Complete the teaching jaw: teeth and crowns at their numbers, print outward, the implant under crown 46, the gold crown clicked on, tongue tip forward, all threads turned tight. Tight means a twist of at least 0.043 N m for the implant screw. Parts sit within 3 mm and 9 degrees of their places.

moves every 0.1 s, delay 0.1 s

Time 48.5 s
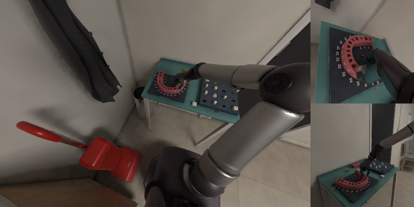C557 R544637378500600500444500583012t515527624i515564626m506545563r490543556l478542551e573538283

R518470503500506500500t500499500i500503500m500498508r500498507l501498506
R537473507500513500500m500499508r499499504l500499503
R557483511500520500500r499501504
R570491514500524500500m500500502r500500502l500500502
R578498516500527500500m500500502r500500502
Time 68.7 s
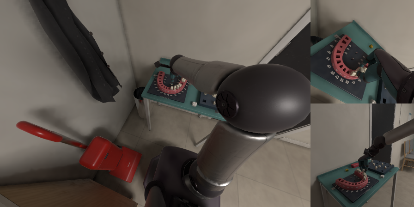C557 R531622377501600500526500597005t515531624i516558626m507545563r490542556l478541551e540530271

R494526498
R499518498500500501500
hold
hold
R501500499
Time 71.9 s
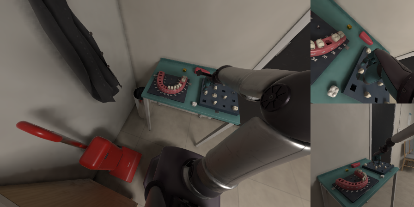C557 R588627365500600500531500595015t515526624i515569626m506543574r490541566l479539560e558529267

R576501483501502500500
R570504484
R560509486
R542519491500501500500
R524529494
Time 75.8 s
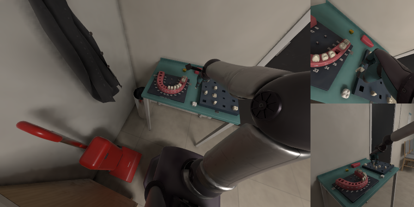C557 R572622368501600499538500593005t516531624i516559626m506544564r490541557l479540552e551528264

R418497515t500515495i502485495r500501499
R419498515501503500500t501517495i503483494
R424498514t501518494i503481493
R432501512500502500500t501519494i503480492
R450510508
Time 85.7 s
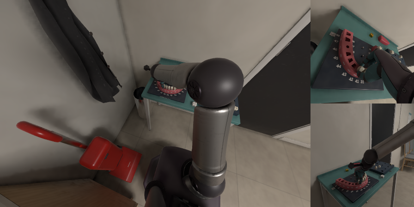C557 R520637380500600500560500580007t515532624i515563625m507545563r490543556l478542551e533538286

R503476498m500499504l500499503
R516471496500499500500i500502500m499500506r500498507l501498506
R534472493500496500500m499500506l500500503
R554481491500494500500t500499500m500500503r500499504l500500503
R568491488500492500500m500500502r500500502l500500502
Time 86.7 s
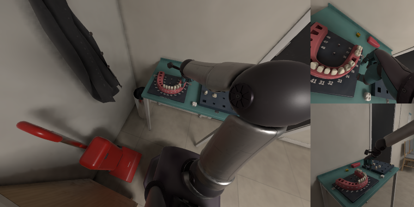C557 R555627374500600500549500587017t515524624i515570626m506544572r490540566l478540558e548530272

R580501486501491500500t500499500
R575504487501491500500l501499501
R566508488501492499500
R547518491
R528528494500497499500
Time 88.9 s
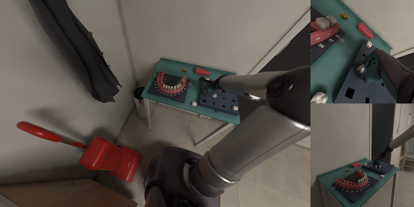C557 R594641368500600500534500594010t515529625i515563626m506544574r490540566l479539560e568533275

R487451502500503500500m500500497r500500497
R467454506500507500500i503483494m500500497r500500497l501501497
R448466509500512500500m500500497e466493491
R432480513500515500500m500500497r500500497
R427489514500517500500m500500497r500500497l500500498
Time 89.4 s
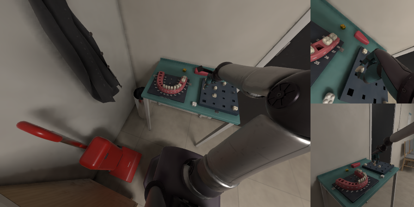C557 R588626369500600500539500592007t515530624i516561625m506544570r490540562l479539555e559530268

R424494514500517500500
R424496514500517500500m500500497r500501497l500500498
R423497514500517500500
R423497515501517500500m500500497l500501499
R423497515501517500500
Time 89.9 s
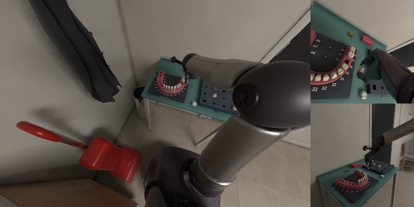C557 R557622376500600499559501581007t515530624i516561625m507544565r491540558l479540552e547530273

R424497514500517500500m500501498r499501499l500501499
R431499512500516500500
R440502510500514500500
R458511506500509500500r500502499l500501500
R475520504500505500500
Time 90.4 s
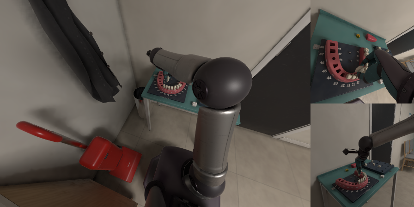C557 R525621382500600500577500564008t515530624i516561625m507545562r490541556l478541551e534537286

R489526501e492511515
R496525500
R499517499
hold
hold
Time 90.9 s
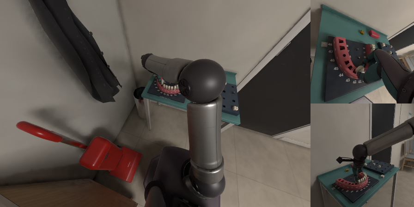C557 R516630384500600500581500559008t515530624i516561625m507545562r490543556l478542551e529542292

hold
hold
R501501498500503500500
R501504497500504500500
R501509498500504500500
R501513499t503518494
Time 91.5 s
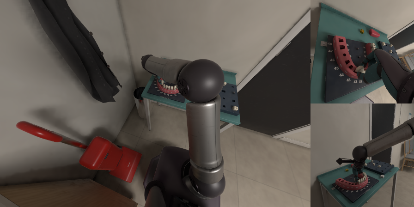C557 R516631384500600500582500557008t515530624i516561625m507545562r490543556l478542551e529543292

R501514499
R501513499t502514496i501487496
R501508498t500504499i500495499
Rt499499500i500501500
R501499499t500496500i501503500
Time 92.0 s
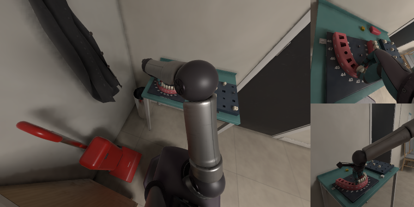C557 R517637384500600500583500555008t515530624i515562625m507545562r490543556l478542551e528544294

R500494499t500495500i501505500
R500485499t500494500i500507500m500499505r500498504l501498502
R503475499t500497500i499505500m500498507r500499504l500499502
R519471500501497501500m500499508r500498507l501498505
R538473501501494501500m500500506r500500504l500499503
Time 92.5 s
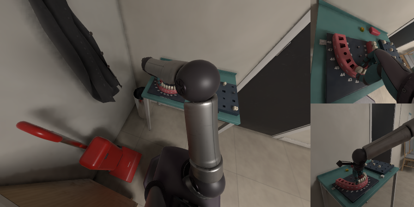C557 R517633384500600500583500555018t515524624i516569625m507544566r490542559l478541553e528543293

R559482502500491500500m500500505r500500504
R572491502500489500500m500500502r500500502l500500502
R579497503500488500500m499500502r500500502
R582500503500488500500r500500502
R582500503500488500500m500500501r500499501l500500502
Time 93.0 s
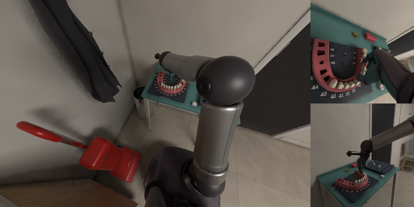C557 R540627385500600500576500565018t515524624i515570625m506543573r490541564l478540557e540537286

R582500502501488500500r500499501
R583500502501488500500r500499501
R583500503501488500500l501500501e541501499
R583501503500488500500e546505501
R583501503501487500500
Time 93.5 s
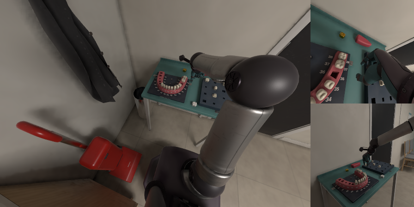C557 R574627386500600500563500578018t515524624i515570625m507543574r490540566l478539559e554535284

R583500503501487500500
R583500503501487500500
R584500503501488500500
R583501502501488500500t500499501i500501500
R578503502501488500500
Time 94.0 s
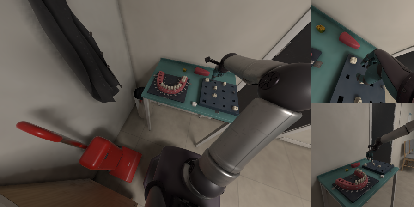C557 R606628388499600500549501587018t515524624i515570625m507543574r490540566l479539559e577540285

R569506501501489499500t500499500
R550518501500492499500
R531528500
R513533500500498500500
R504530499
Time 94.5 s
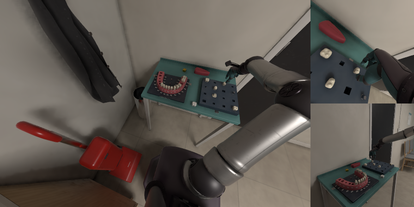C557 R634632389500600500535500594019t515523624i515571626m507543574r490540566l479539559e596552285

R501520499
hold
hold
hold
hold
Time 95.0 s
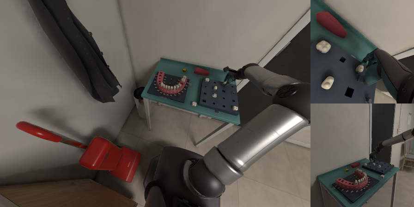C557 R637642389500600500534500594020t515523624i515571626m507543574r490540566l479539559e599555287

hold
R499499499
R498499500
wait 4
Rt500505500i500495500
R500500500
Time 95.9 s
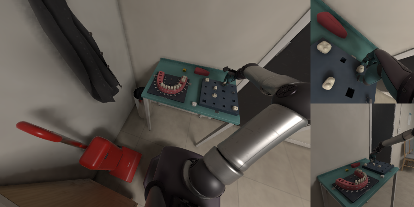C557 R636642389500600500534500594019t515523624i515571626m507543574r490540566l479539559e599555287

R500501500i500495500
Rt500504500i500494500
Ri500495500
R500498499t500504500i500494500
R500489498t500503499i500495498
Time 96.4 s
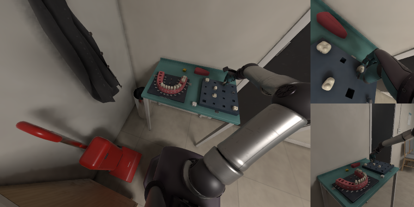C557 R636642390500600500534500594010t515528624i515564626m507543574r490540566l479539559e599556287

R499477498t501510497i502489496m500500498r500500498l500500498
R493459499500501500500t502516495i503484494m500500497r500500497e491486491
R484449499500503500500t501510497i501491497l501500497e482480490
R464454499500508500500t501508498i501493498m500500497r500500497e466472493
R444466499500512500500m500500497r500500497l501500498
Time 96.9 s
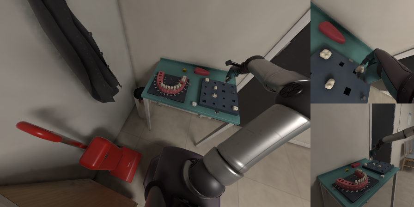C557 R634631390500600500536500593008t515529624i516562625m507543571r490540564l479539557e596551284

R428481499500515500500m500500497r500500497l500500498
R422490499500517500500m500500497r500500497l500500498
R420496498500517500500t501510498i501491498m500500497r500500497l500500498
R420497498500518500500t501509498i501492498m500500497l500501498
R420497498500518500500t501507498i501493498m500500497r500501498l500501498
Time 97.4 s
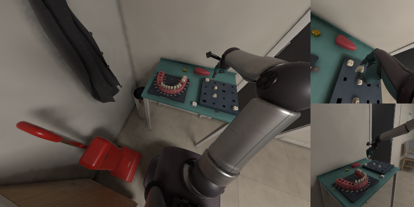C557 R603622390500600500556500583009t515529624i516562625m507544567r491540559l479540554e572539285

R420497498500518500500
R420498498500518500500m500501498r499501499l500501499e459498505
R420498498500518500500t500509498i501491497r499501499l500501499e464501507
R420498498500517500500t501508498i501493498
R420498498500517500500t501510498i501491498r500501499
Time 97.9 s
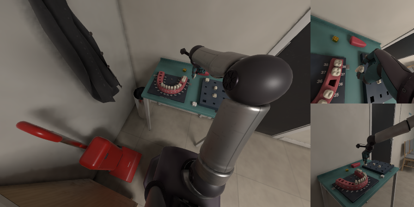C557 R569621389500600500576500565009t515529624i516562625m507545563r490541557l478541552e552536286

R420497498500517500500t501512497i501489497r500501499
R420497498500518500500t501513497i502487496
R420498498500518500500t501514496i502485495r500502499
R422498498500517500500t501516495i503483494
R429500498500516500500t501517495i503483494
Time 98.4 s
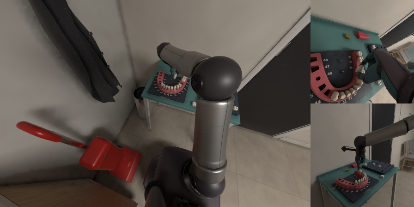C557 R535621389500600500590500544009t515530624i515562625m507545563r490543556l478542551e537541292

R439503497500513500500
R457512497500510501500t502517495
R474521498
R488526499t502515496i503485495
R496526499t501509498i501490497m500501499
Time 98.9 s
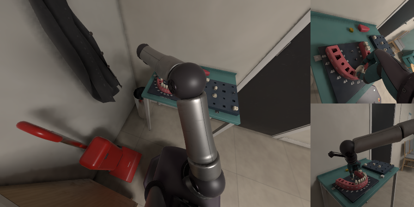C557 R514625389500600500596500529008t515530624i516562625m507545563r490543556l478542551e525549299

R499518499t501506499i501493498
R500509499500500500500t501507498
Ri501493498
hold
hold
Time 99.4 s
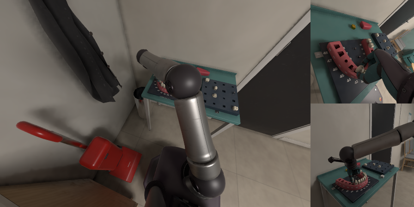C557 R514631389500600500596500529010t515529624i516562625m507546562r490543556l478542551e523552301

hold
hold
R502499498
hold
hold
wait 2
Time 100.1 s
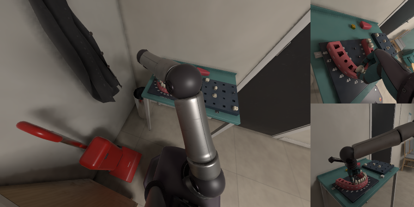C557 R514631389500600500596500529010t515529624i515562625m507546562r490543556l478542551e523551301

R501501499500502500500
R501503498500503500500
R501508498
R501512498e501505506
R501513499
R501512499t501506499i501494499
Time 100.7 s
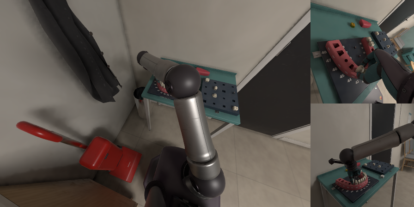C557 R514634389500600500596500526010t515529624i515562625m507546562r490543556l478542551e523553302

R501508499t500502500i500498500
Rt500499500i500501500
R501499499t500497500i500503500
R501495499t500495500i500505500
R501485499t500494500i500507500m500499505r500498503l500499502
